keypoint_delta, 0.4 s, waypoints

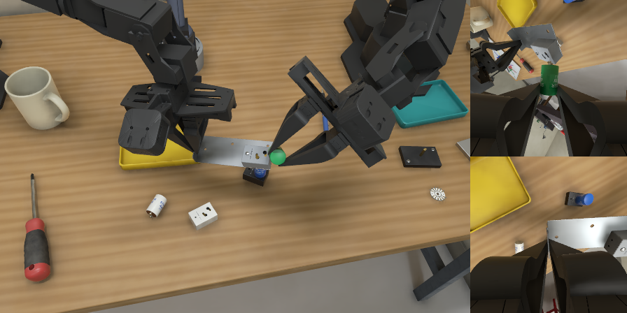R -51 459 346, 18 98 -12, 95 -20 -25, 0. L 67 395 289, -70 68 -23, 68 53 -50, 20. Camera 580, 2 81 59, 100 -2 0

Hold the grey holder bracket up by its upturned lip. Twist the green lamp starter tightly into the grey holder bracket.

R500500500504499499496501501 L497489512480476492500495495
